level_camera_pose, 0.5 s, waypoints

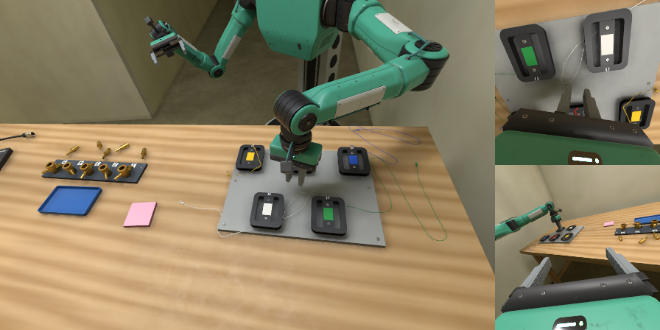R -362 401 981, 36 16 -92, -93 14 -34, 110. L 56 516 409, 0 100 -1, -88 0 47, 23. Camera 586, -10 74 67, 99 13 0
R410600495536516408407514466110 L514629352500600499412500547023

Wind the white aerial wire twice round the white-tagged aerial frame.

L514640348500600499429501570014
